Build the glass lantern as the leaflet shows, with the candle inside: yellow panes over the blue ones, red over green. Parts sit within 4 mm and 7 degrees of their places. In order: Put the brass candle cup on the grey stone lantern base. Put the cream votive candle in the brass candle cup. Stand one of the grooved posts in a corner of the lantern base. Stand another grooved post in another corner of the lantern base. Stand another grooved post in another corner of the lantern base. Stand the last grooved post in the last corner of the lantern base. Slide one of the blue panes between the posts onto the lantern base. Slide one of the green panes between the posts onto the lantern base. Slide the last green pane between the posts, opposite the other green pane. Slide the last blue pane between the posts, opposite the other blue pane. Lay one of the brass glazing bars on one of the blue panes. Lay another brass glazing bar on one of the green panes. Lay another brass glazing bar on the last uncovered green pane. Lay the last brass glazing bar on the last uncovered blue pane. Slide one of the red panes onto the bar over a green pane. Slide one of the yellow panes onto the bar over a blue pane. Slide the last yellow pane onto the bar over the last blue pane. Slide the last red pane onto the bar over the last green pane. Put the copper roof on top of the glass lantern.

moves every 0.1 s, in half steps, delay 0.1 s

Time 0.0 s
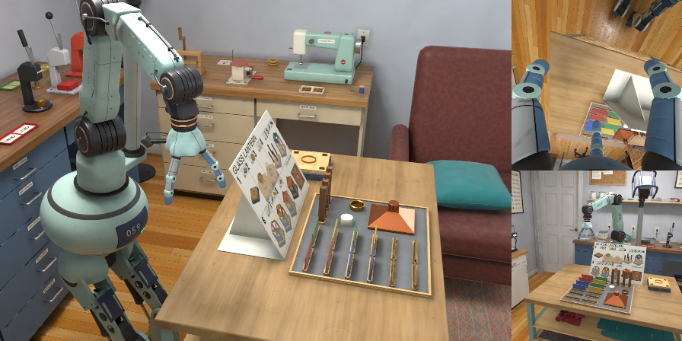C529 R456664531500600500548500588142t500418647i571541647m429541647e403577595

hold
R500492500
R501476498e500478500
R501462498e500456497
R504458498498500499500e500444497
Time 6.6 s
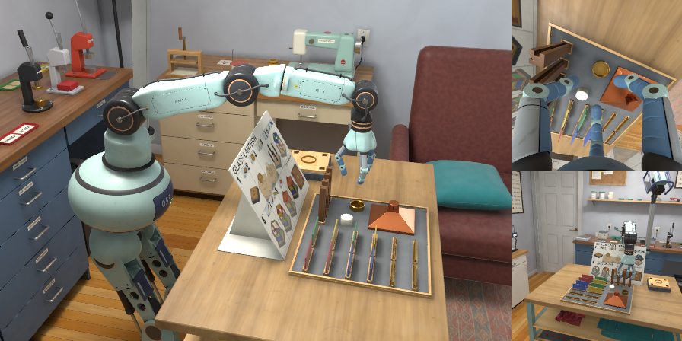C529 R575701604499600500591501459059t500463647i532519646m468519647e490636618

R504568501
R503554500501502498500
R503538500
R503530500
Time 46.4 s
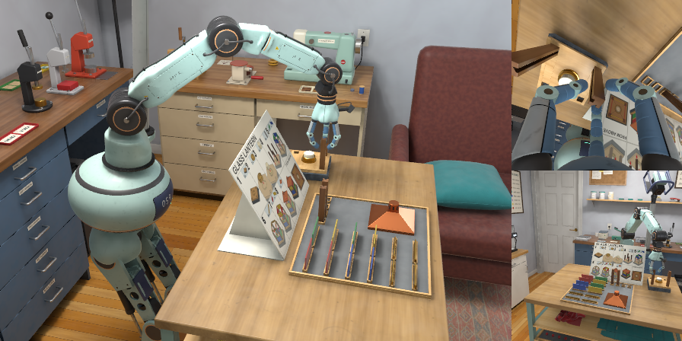C529 R555693654500600500475500403032t500476647i521512647m479512647e475602642

R499450494
R499472489
R499488473
R497496453
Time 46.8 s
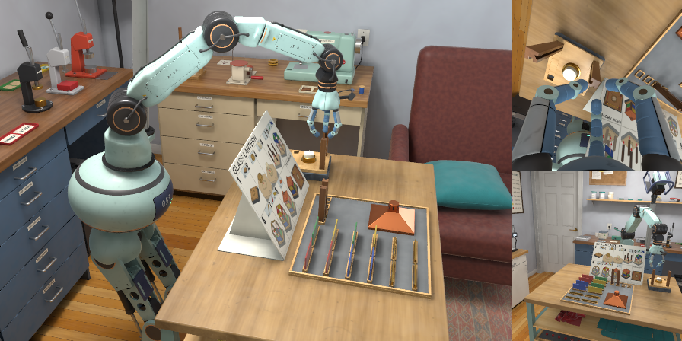C529 R555685651500600500475500403032t500476647i521512647m479512647e473599640

R494500441
R495500439
R495502442501502498500
R494504447
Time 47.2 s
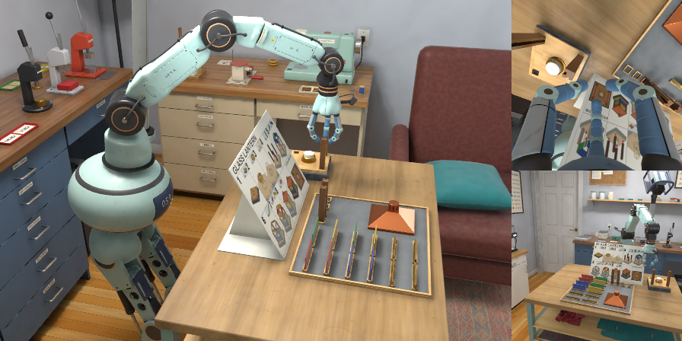C529 R554685639500600500474500403032t500476647i521512647m479512647e471597634

R493506432
R492508411
R490510392
R488510382
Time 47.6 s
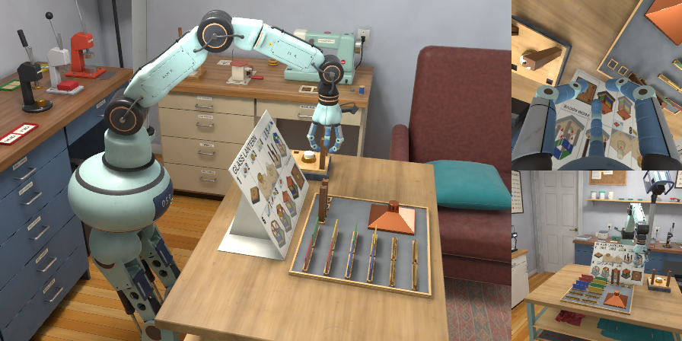C529 R552687620500600501474501403032t500476647i521512647m479512647e470596626

R488510387
R491508400498502499500
R492508421
R494508444
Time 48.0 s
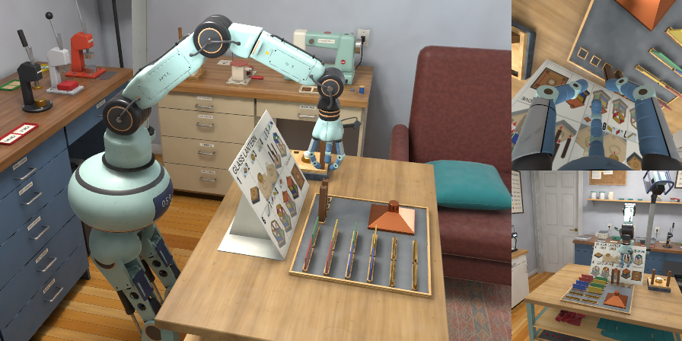C529 R550689599501600501473501404032t500476647i521512647m479512647e470597617

R497508469
R499506489
R500504497
hold
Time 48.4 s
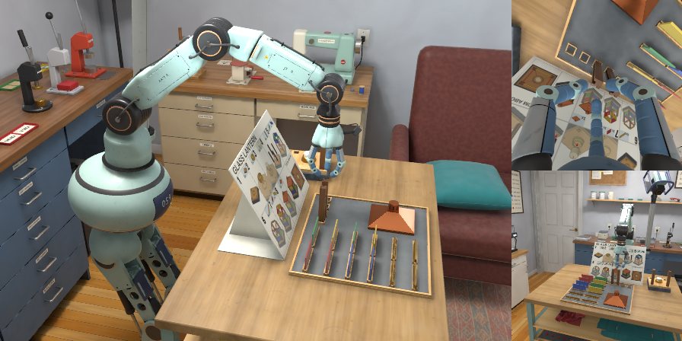C529 R549690595501600500473500404032t500476647i521512647m479512647e470598615

hold
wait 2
R500512500
R500526500
R500546500500500503500
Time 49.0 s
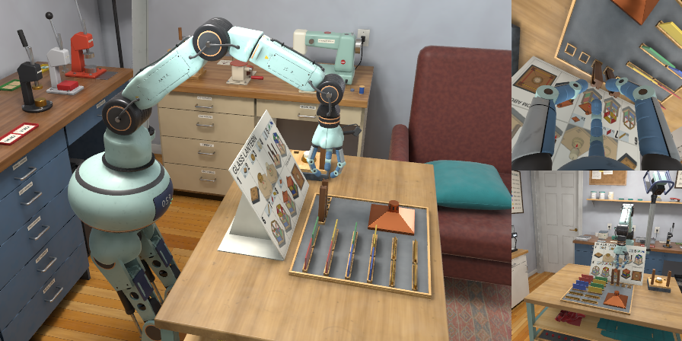C529 R549692595501600500473500404032t500476647i521512647m479512647e471599615

R502560501
R502568501
R500566500
R498550499
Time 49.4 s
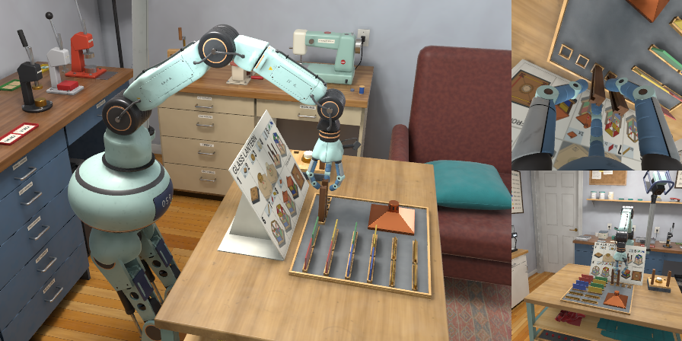C529 R550705595499600500473500404032t500476647i521512647m479512647e475605614

R498534499
R500516500
R499506502
hold
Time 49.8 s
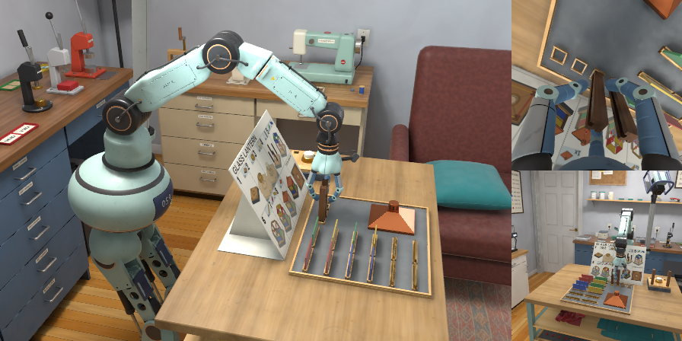C529 R550711595499600500473500404032t500476647i521512647m479512647e476607613

R500500500
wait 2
Rt500505500i495498500m505497500
hold
Rt500505500m505497500
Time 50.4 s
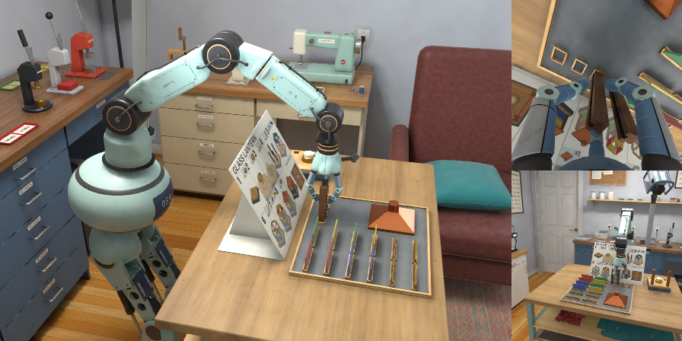C529 R549711595499600500473500404026t500480647i518511647m482510647e476607613

Rt500501500i499499500m502499499
Rt500504498i495497497m506497497
Rt500507497i490494495m511494495
Rt500511496i486492493m514492493
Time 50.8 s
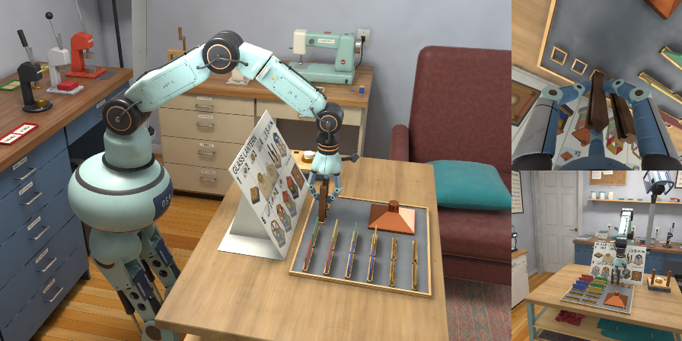C529 R549711595499600500473500404018t500484645i516508646m485507646e476607613

hold
R500494500t500507497
R500484500i487496494m513496493
R500474503500496500500t500502498m513498494
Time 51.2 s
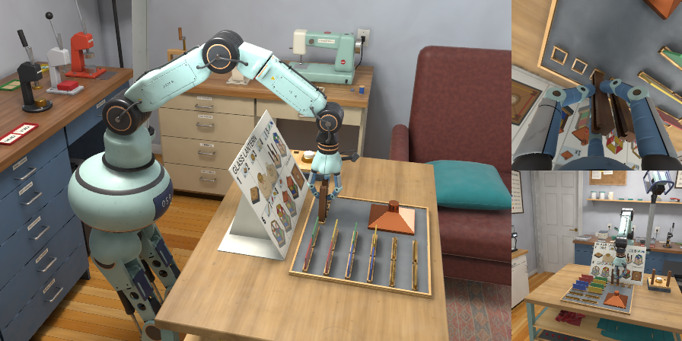C529 R549710595500600500473500404012t500489644i515505645m486504645e476606614

R498466509500490500500t500501499i488498495m512499495
R498466519500482500500i487498494m513499494
R496474530500470500500t500502499i486498494m514499494
R493480543500456500500
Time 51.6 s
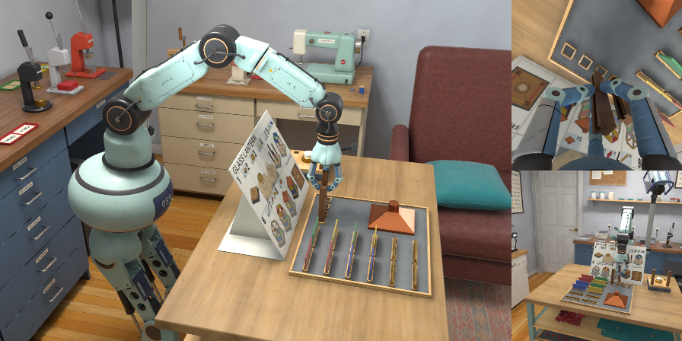C529 R549703599500600500487500401012t500488643i515506645m486504645e473602616

R492482555500446500500
R491482559500440500500i485498494m514499494
R491482562500436500500
R491480562500436500500t500501500i485498493m514500494
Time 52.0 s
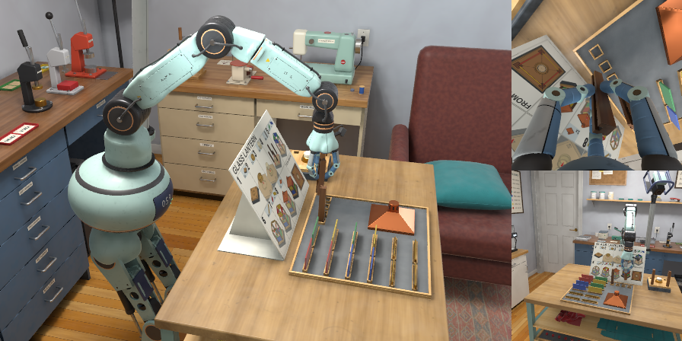C529 R547699611500600500531500405012t500489643i515506645m486505645e471597622

R490480564502436501500
R490480564502434501500i485498493
R490482564500434500500i486499494
R491480565501434498500t500500499m514500494
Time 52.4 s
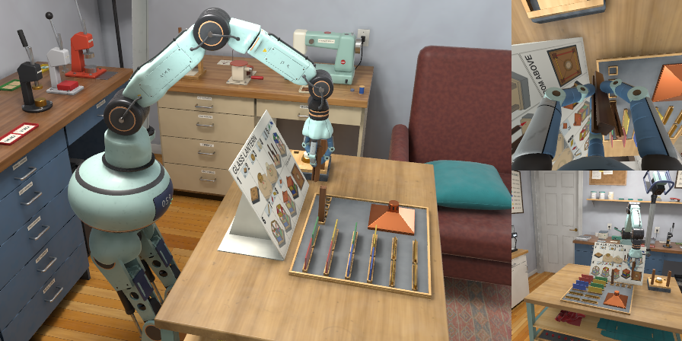C529 R545695625500600500573500431012t500489644i515506645m486505645e468593628

R491480565502436501500t500499500
R490480564500436500500i486500494m514501494
R490482564500436500500t500503498i488496494m512496494
R490486564502436501500i488495494
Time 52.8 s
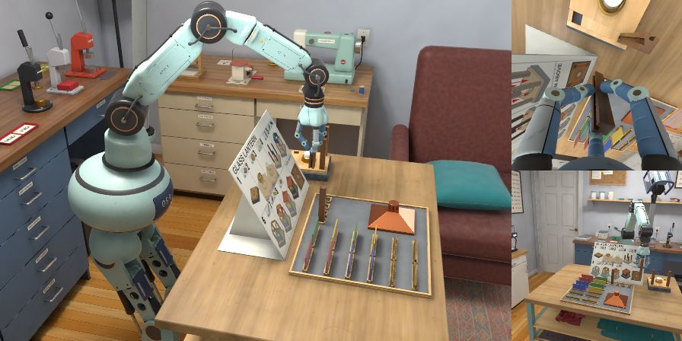C529 R543691639500600500596500474012t500488643i515507645m486506645e465590634

R491492565502434501500m512495494
R491496565500434500500t500503499i488496494
R490498564500434500500m512497494
R490498564501434498500
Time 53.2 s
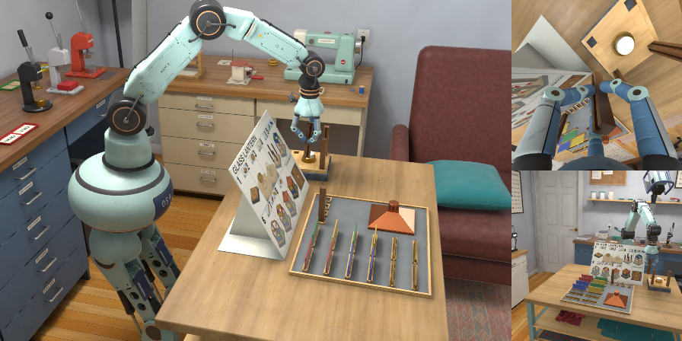C529 R541690653500600500597500523012t500489643i515505645m486504645e464589640

R490500564503434500500
R490500564502436501500
R490500564500436500500
R490502564500436500500
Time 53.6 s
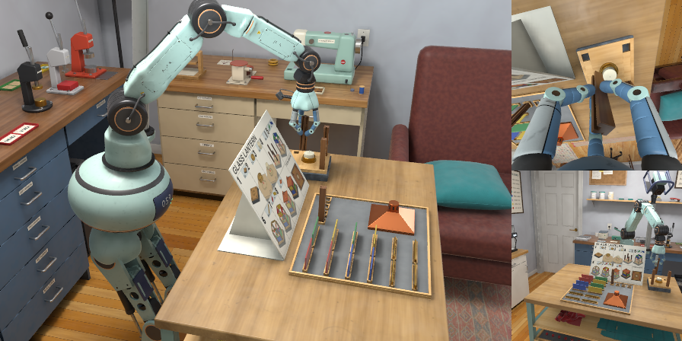C529 R538690667500600500575500566011t500489643i515505645m486504645e463590646

R491508565500434500500m513498494
R492518561501438498500i487497494
R492530555501444498500
R492538545500454500500
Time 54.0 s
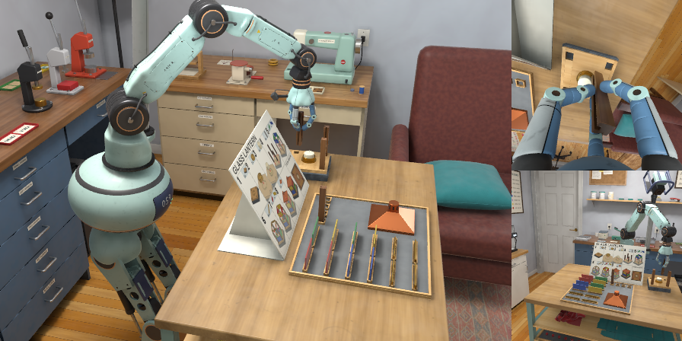C529 R536693680500600500537500593011t500489643i515505645m486505645e464592652

R495542532500468500500
R498536519500482500500
R498522509500492500500
R499510502
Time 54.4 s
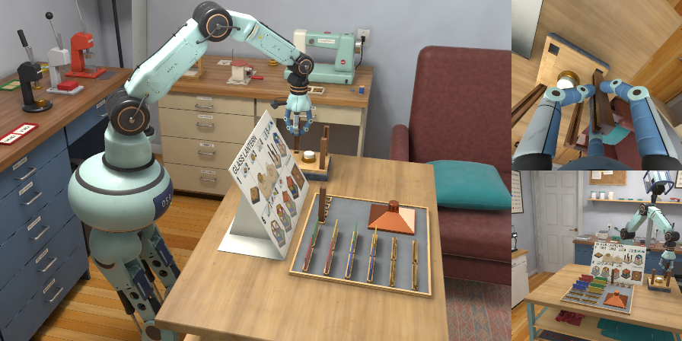C529 R536701685500600500521500598011t500489643i515505645m486505645e466596655

hold
Ri487498494
hold
hold
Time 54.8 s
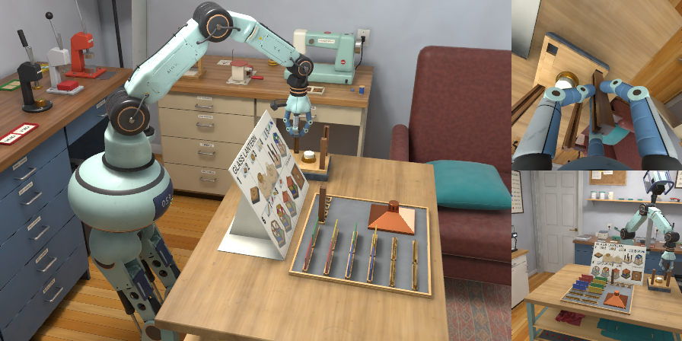C529 R536701685500600500521500598011t500489643i515506645m486505645e467596655

hold
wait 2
R502506501500504500500
R500512503500506500500m513498494
R500514503
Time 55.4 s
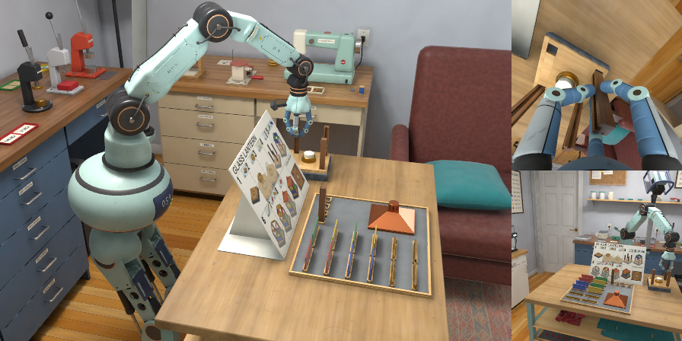C529 R536702685500600500523500597011t500489643i515506645m486505645e467596655

R500516500
R500518497
R498516496
R498508496
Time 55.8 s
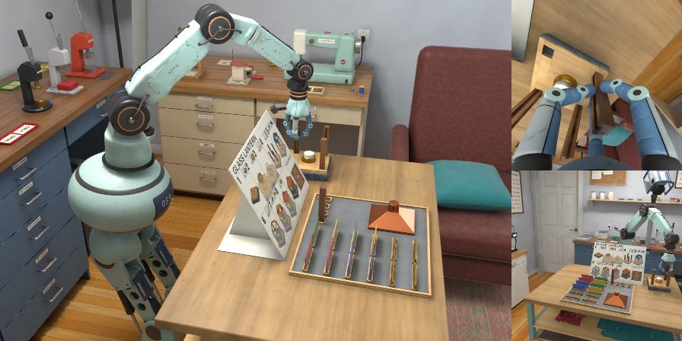C529 R536706685500600500524500597011t500489643i515506645m486505645e468597656

hold
R500502500
Rm513499494
hold
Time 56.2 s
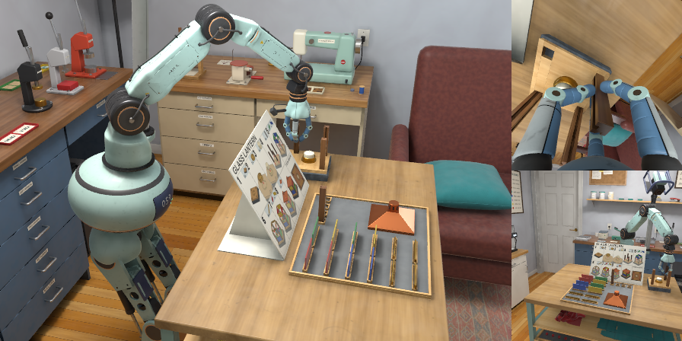C529 R536706684500600500524500597011t500489643i515506645m486505645e468597656

hold
Rt500501499i493499497m507499497
Rt500499500i500499500m500499500
Rt500498500i502501500m498501500
Rt500496500i503502500m497502500
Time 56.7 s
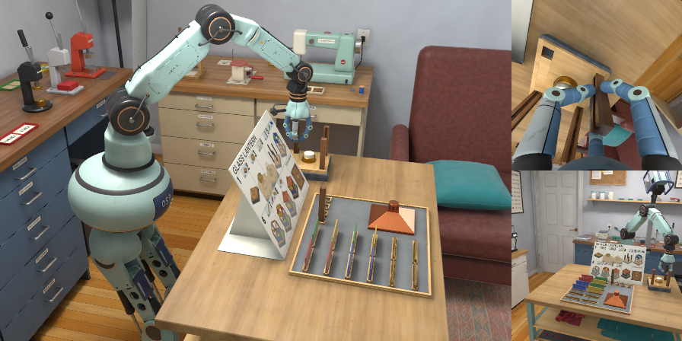C529 R536706684500600500524500597013t500489643i516506645m485505645e468597656

Rt500493501i505504500m495505500
Rt500491503i505505501m495506501
Rt500492503i503504501
Rt500494502
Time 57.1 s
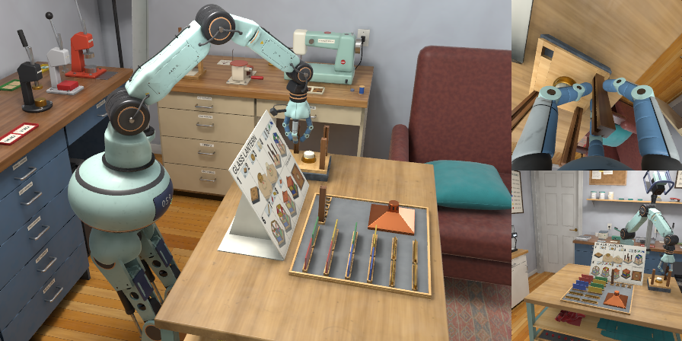C529 R535706684500600500524500597026t500481645i520510646m480510646e468598656

hold
Rt500498501
hold
hold
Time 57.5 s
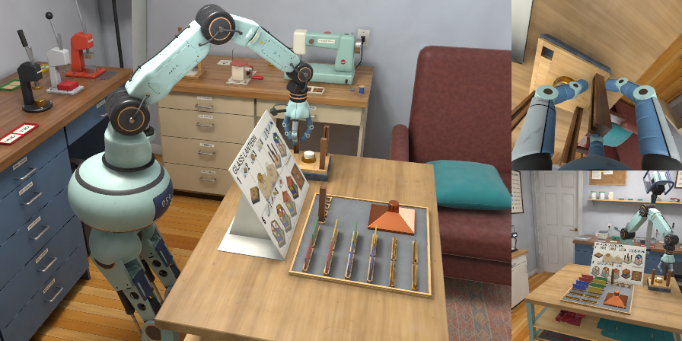C529 R536706684500600500524500597031t500476646i521511646m479511646e468597656

R500498500
R500488500
R500476500
R500454500
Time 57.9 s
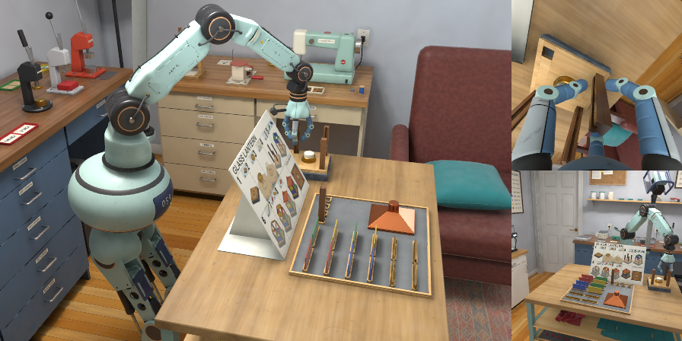C529 R536705684500600500524500597032t500476647i521511646m479511646e467596655

R500436500
R500428500
R501428498
R501448496500500500500
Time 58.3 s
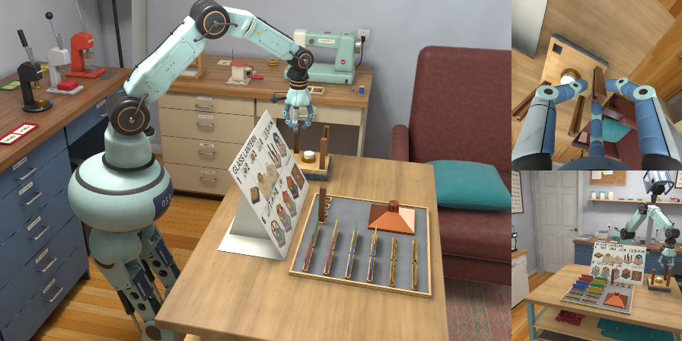C529 R536691684500600500524500597032t500476647i521511646m479511646e463591653

R502470488
R503488471
R505498453
R507502428
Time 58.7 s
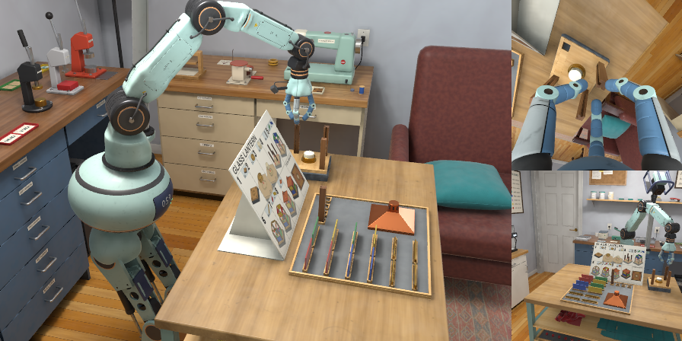C529 R536685680500600500524500597032t500476647i521511646m479511646e461589650

R512502406500502500500
R513504389
R514506380
R513506379
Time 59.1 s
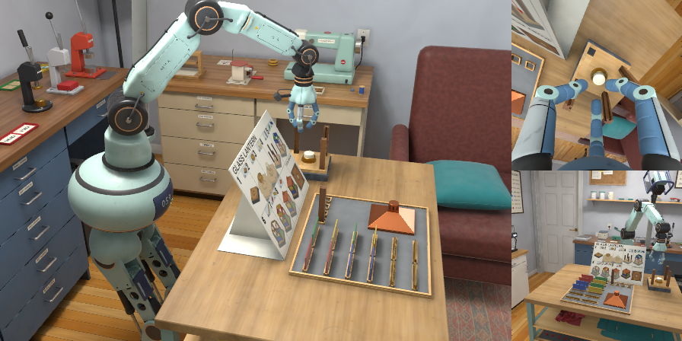C529 R538686659500600501525499597032t500476647i521511646m479511646e461587640

R513504379498502499500
R514504378
R514506375
R513508376
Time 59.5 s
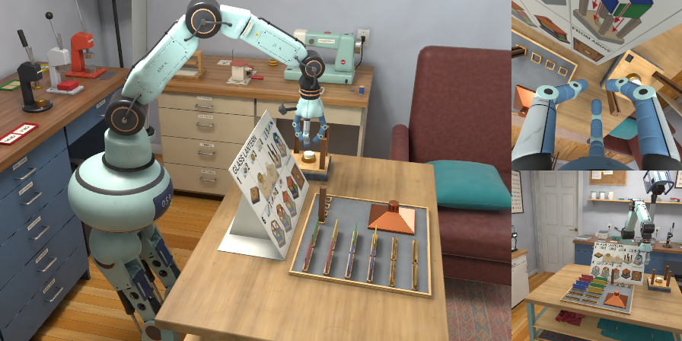C529 R541687633500600501526499597032t500476647i521511646m479511646e463588630

R513506376
R514506378
R514506380
R512506386498502499500
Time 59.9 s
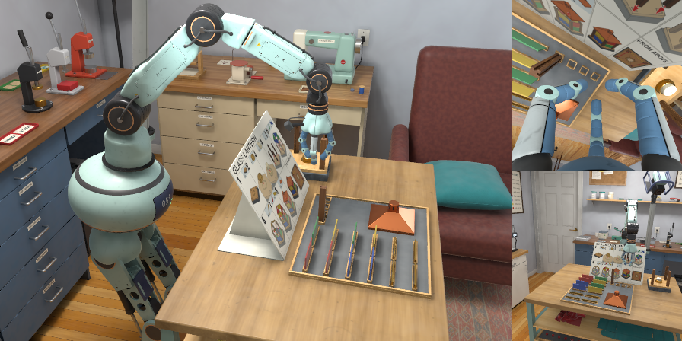C529 R544688606500600501526499597032t500476647i521511646m479511646e466592619

R510506402
R508506424
R506506445
R504506470
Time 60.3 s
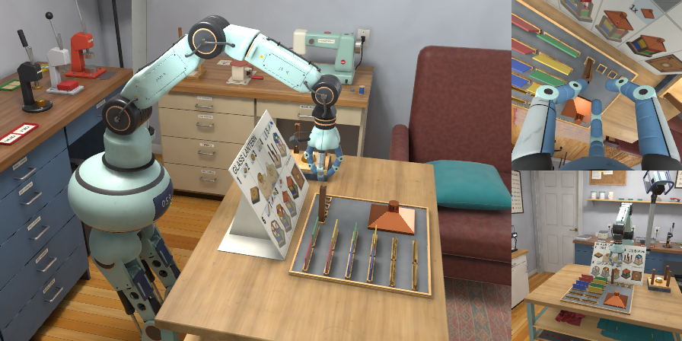C529 R546689586500600501527499596032t500476647i521511646m479511646e468597611

R503506487
hold
R500500500
hold
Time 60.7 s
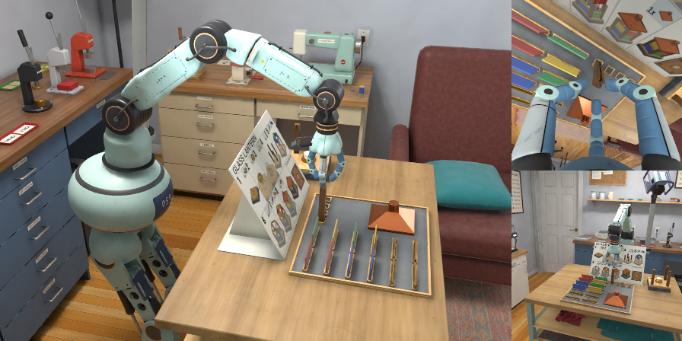C529 R546690584501600500527499596032t500476647i521511646m479511646e469598610

hold
hold
R499512502499502502500
R497526503
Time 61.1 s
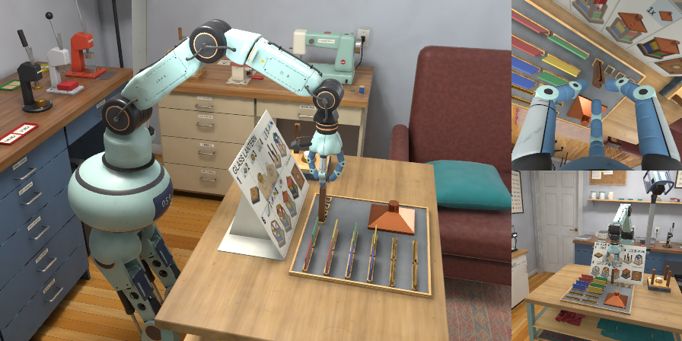C529 R546691584500600500527500596032t500476647i521511646m479511646e469598610

R499546504
R499560502
R499568502
R500564500
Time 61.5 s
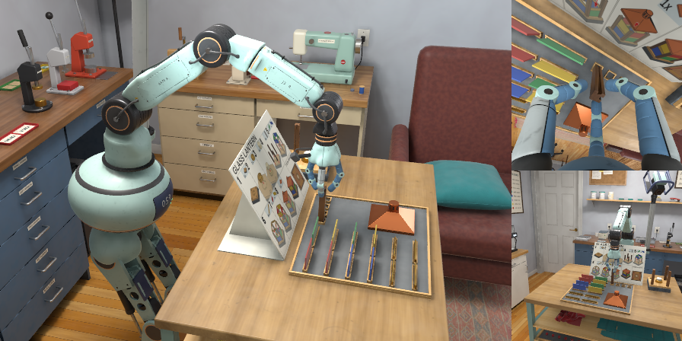C529 R546703584500600500527500596032t500476647i521511646m479511646e472603609

R500550500
R500534500
R500516500
R500506500
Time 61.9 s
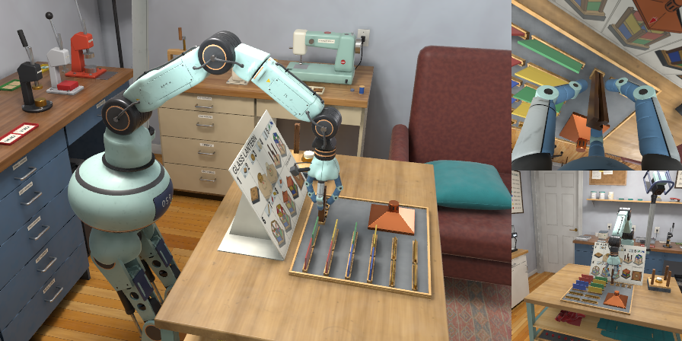C529 R546711584500600500527500596032t500476647i521511646m479511646e474606609

hold
hold
Rt500505500i497499501m504499501
hold
Rt500505500i496498500m504498500
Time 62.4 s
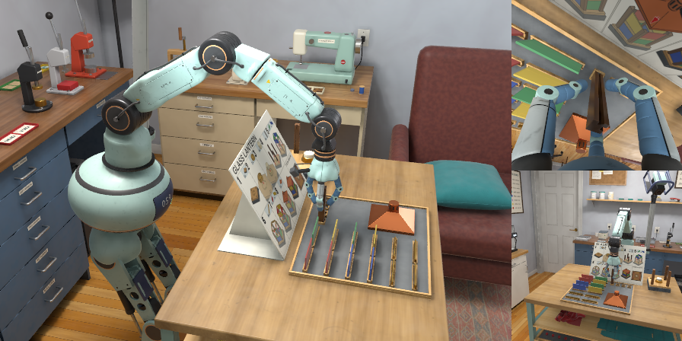C529 R546711584500600500527500596029t500478647i520511647m480511647e474606609

Rt500504500i495497500m505497500
Rt500503499i496497498m504497498
Rt500502500i497498500m503498500
R500498500t500504498i495498497m505498497
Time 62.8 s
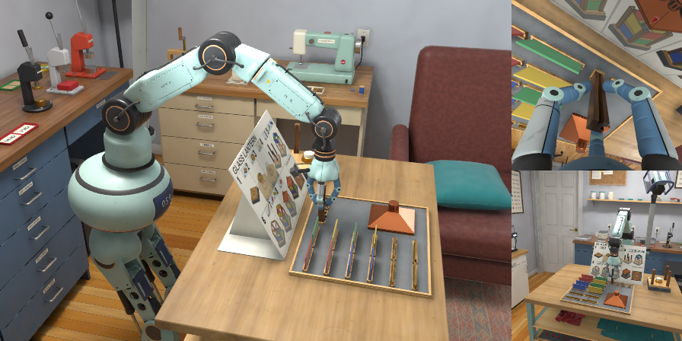C529 R546711584500600500527500596019t500483646i516508646m484508647e474606609

R500490500t500507497i491496495m509495495
R502480501t500509495i487494493m513493493
R504470508500504500500t500508496i488494494m512494494
R509466520500510500500m513494494
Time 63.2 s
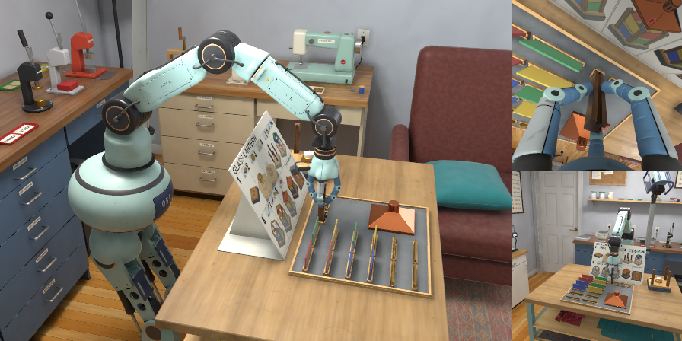C529 R546708584500600500528500596014t500487645i515507645m485507646e473604609

R522468543502522501500i488495494m513496493
R534472566502534501500t500502499i487497494m514497493
R541470590500544500500
R541466605500550500500i487498494
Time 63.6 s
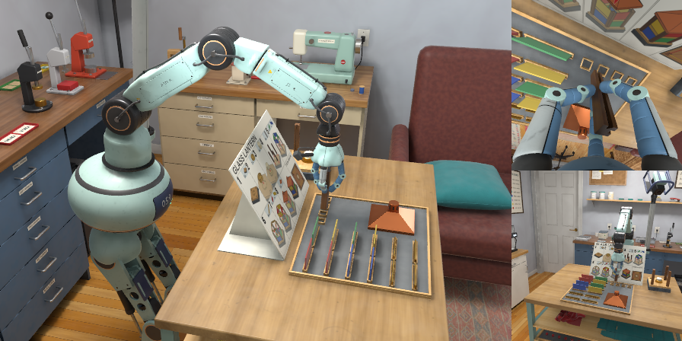C529 R552701595500600500546500589011t500489643i514505645m486505645e475604616

R530464612500556500500m514498494
R517464612502560501500
R501462609502560501500i486498494
R487460611501562498500
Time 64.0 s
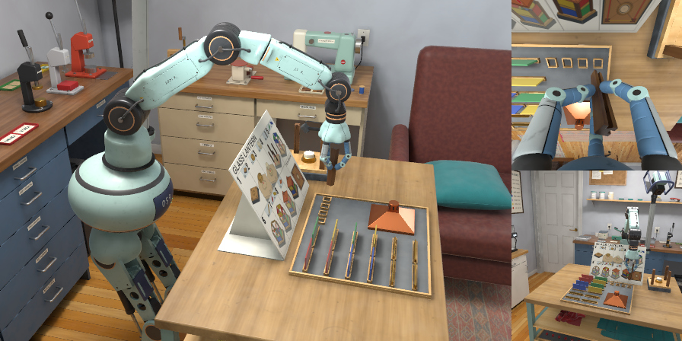C529 R557693619499600500579501562012t500489643i514505645m486506645e475602627

R471464603501560498500t500502500i486499494m515498493
R458466597502558501500t500501500
R455478577502548501500i487499495m514499494
R454492563502542501500i488500495m513499494
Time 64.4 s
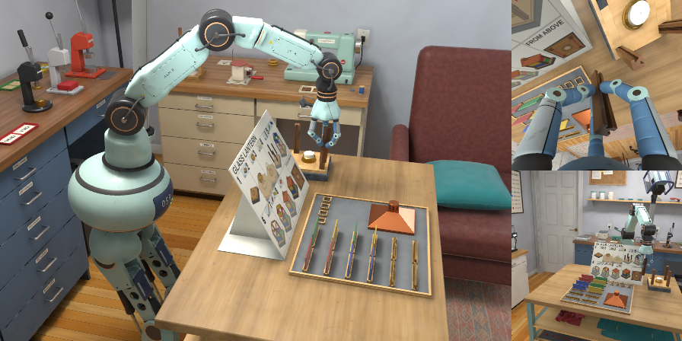C529 R550686641500600500597500523012t500489644i514506645m486506645e468593636

R447516555502538501500t500499501i489500496m512500495
R437534555502538501500t500498501i490501496m511500496
R436546554502536501500t500497501m510500496
R440550549500534500500t500501499i493498497m507498497
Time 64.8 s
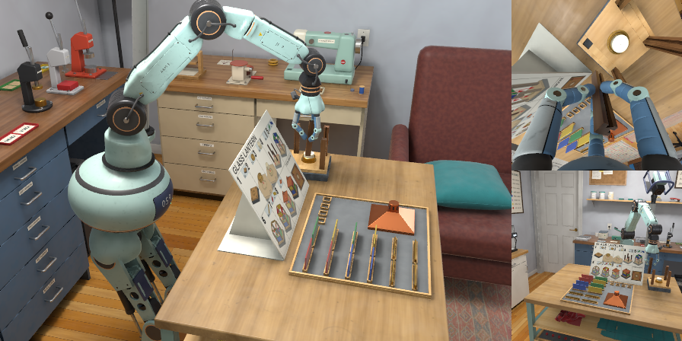C529 R538691654500600500600500494013t500488645i515507645m486507646e462588641

R455546533500524500500t500496502i499501501m500502501
R474538520502514501500
R488526508502506501500i499502501
R496514502i498501501m501501501
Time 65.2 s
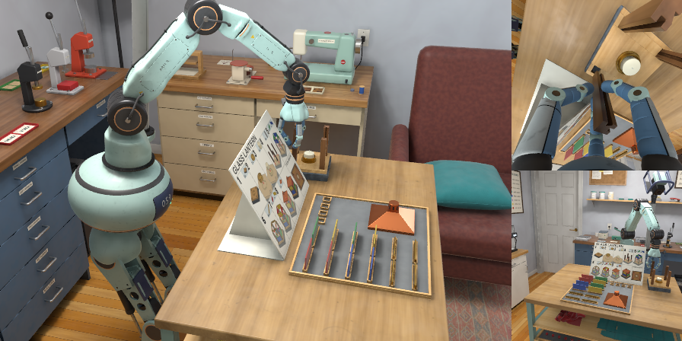C529 R530700660500600500598500478018t500485646i516508647m484508647e461588643

Ri497500500m502501500
R500500500
Rm503500499
Ri497499499m503499499
